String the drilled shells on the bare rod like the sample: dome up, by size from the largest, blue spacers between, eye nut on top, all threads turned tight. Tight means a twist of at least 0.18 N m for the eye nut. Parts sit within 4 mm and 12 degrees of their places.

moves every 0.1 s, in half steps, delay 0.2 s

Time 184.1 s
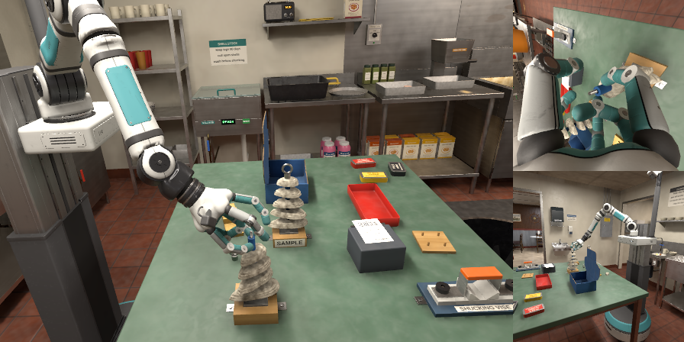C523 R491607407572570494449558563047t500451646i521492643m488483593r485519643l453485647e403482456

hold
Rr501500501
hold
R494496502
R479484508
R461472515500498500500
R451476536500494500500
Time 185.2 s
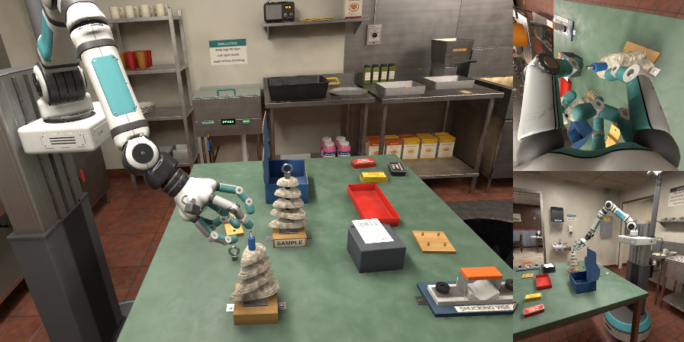C523 R481603415572570497446558561050t500451646i527491646m488483593r483523647l453485647e398475459

R454534600500474502500
R452536604500470502500
R452536604500468502500
R454538604500468504500
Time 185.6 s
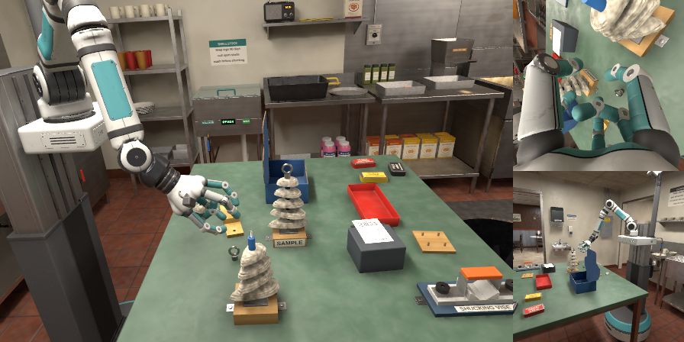C523 R472610435570571508436557551050t500451646i527491646m488483593r483523647l453485647e398473462

R454538604500468504500
R454538606498466504500
R452536604498466502500
R452536604500468502500
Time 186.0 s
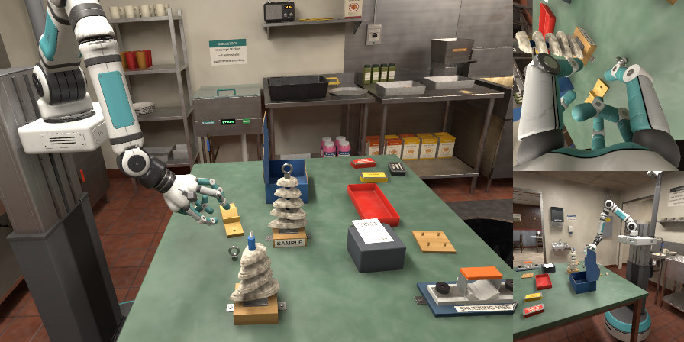C523 R462618458564572524424556534050t500451646i527491646m488483593r483523647l453485647e402475463

R454538604500468504500
R456538604498468504500
R454536604498468502500
R452536604498470502500
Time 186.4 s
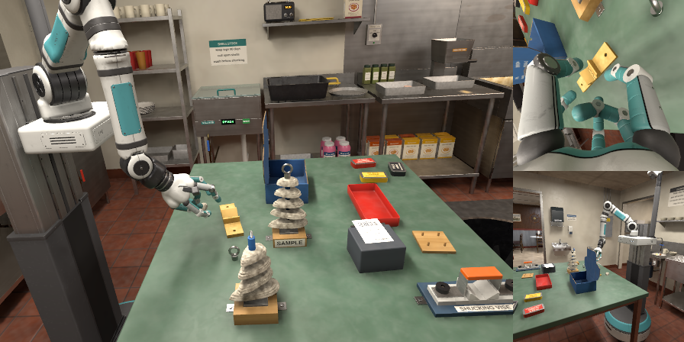C523 R452627482555574539417554513050t500451646i527491646m488483593r483523647l453485647e409479465

R454536602498474502500
R456534598500478500500
R461532587500482500500
R469524565500486500500
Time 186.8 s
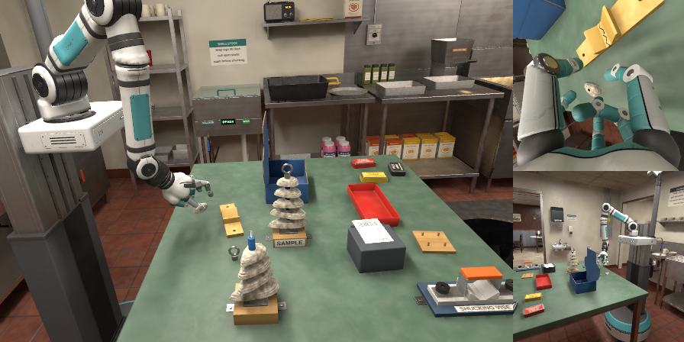C523 R442635506543576548415553493050t500451646i527491646m488483593r483523647l453485647e420486473

R479514544500492500500
R488506521500496500500
hold
hold
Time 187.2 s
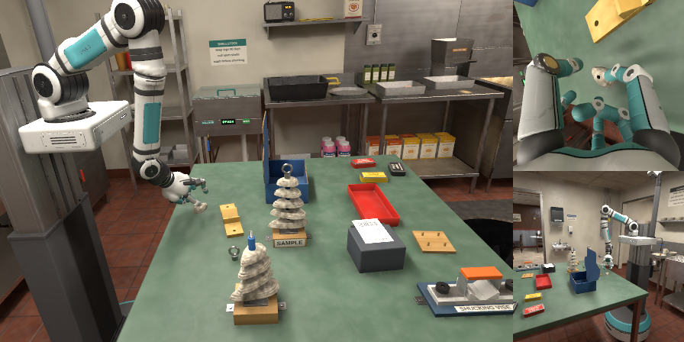C523 R436641521538576552416552484050t500451646i527491646m488483593r483523647l453485647e428493482

hold
hold
hold
hold
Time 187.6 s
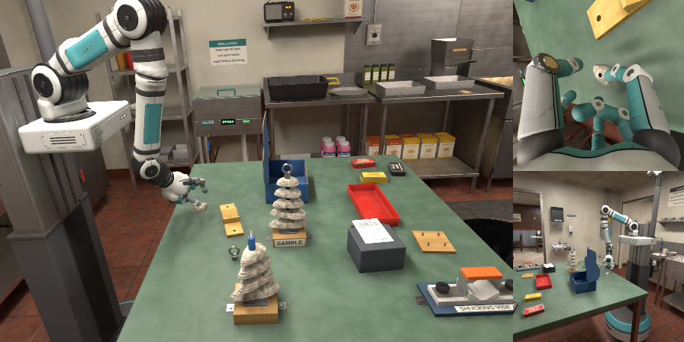C523 R435641522537576553417552483050t500451646i527491646m488483593r483523647l453485647e429493483

R500498498
hold
R500500498
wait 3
R505514508
R511528517500502502500
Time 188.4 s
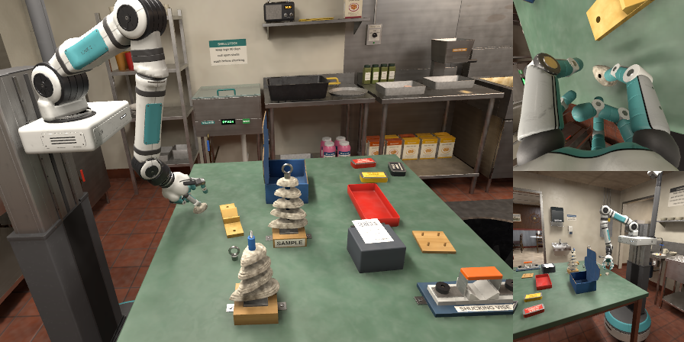C523 R436642522537576553417552483050t500451646i527491646m488483593r483523647l453485647e429494482

R512532521
R509528517
R507524513
R505518510
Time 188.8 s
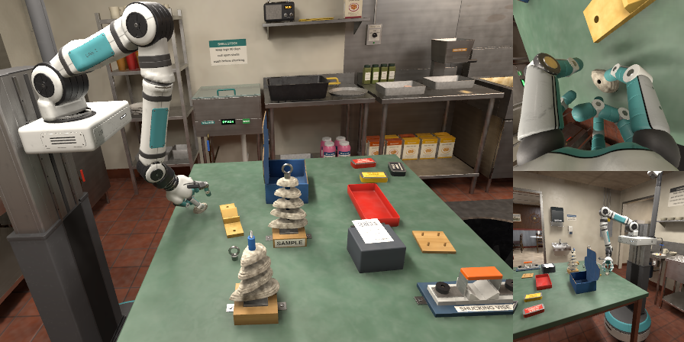C523 R438647525537577552416552484050t500451646i527491646m488483593r483523647l453485647e432499486

R502510506
hold
hold
hold
